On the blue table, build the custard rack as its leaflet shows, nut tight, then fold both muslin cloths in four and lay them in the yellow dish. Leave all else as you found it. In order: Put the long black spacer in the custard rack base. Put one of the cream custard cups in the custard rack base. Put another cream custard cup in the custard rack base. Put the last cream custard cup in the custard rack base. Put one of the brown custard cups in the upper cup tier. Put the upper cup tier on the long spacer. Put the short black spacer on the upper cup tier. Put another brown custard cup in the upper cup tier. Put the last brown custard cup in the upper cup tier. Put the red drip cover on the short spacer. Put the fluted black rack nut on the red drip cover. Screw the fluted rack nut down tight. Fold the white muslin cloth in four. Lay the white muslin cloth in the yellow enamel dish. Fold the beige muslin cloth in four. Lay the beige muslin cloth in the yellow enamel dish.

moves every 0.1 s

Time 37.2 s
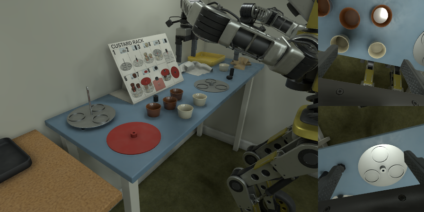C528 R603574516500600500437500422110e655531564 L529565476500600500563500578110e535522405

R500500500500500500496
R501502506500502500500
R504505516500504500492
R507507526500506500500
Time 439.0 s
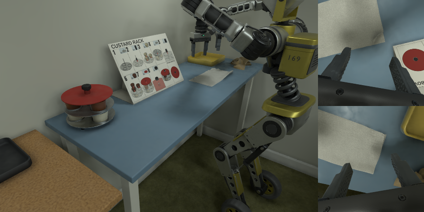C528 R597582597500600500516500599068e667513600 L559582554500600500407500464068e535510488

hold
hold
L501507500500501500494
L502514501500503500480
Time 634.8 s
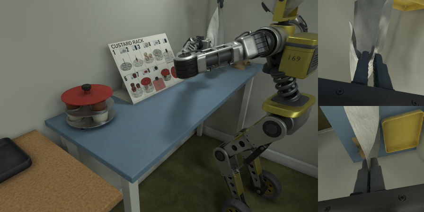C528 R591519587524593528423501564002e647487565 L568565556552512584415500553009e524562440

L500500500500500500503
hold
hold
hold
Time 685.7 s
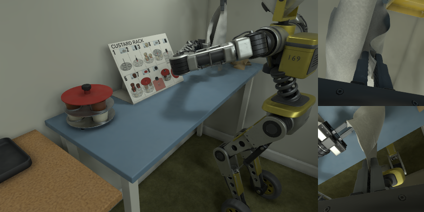C528 R592523576505599486585503553002e658488574 L578573577565514574425499566011e522568467

R500501505501486502500 L493495494496499503500
R500502504501485502500 L494495494497499504500
R500502505501485501500 L494495495497499504500
R499502505501486501500 L493495495496499504500
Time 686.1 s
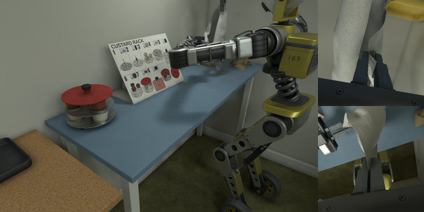C528 R592524579505599489571504570002e658489576 L575571575563522575424498565011e521561465

R499502504500486502500 L493495494496499504500
R500502504500485502500 L494494494496499504500
R500502505501485502500 L494494494496499504500
R499502505501486502500 L494494494497500503500
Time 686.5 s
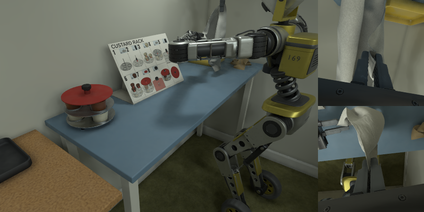C528 R592525580505600491554505584002e658491578 L572568572560530574423498564011e520554462

R499502504501486501500 L494494495497500503500
R500503505501486501500 L493494495496499504500
R500503506501486501500 L494494494494499505500
R500504507500486502500 L494494494492500506500
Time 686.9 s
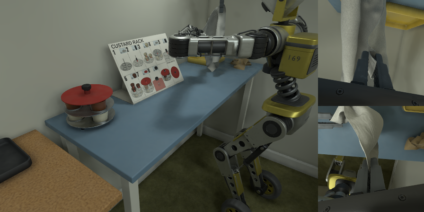C528 R592526583505600493534505594002e658493580 L569565570558539572423497563011e519548460

R500504507500486501500 L494494494491500507500
R500505507501487501500 L494494494491500507500
R500505507501487501500 L493493494491500507500e502478502
R500505507501486501500 L494492494490499507500
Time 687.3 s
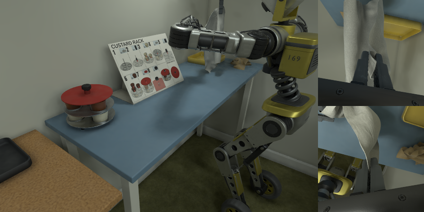C528 R592528586504600495514504599002e658495582 L566563567552554565423498564011e520539461

R500505508501485501500 L494492494490499507500
R501505507500486501500 L494492494491500507500
R501505507500487501500e503502503 L494492494491500507500
R500505507501486502500 L494492494491500506500
